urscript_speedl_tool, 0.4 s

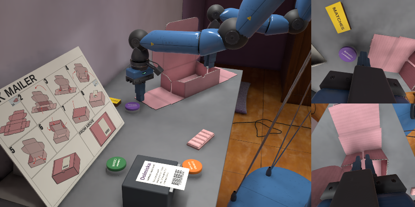R 245 503 1310, -4 100 -2, 66 1 -75, 16. L -55 538 1048, 0 100 0, 75 0 66, 0. Base. Camera 575, 0 47 88, 100 -1 0

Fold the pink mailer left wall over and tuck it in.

speedl(in_tool([0.000, 0.000, 0.000, 0.00, 0.00, 0.00]), a=5) # right
rq_move(206) # right
speedl(in_tool([0.000, 0.022, 0.053, -0.01, 0.00, 0.01]), a=5) # left
rq_move(255) # left
set_base([0.000, 0.000, 0.000])
